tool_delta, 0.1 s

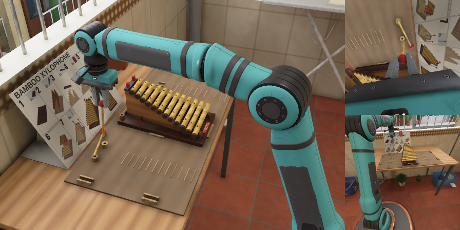R -227 675 960, 0 100 0, -94 0 33, 20. Camera 1646, 0 60 80, 100 0 0

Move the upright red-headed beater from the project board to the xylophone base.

R473515476501499500480
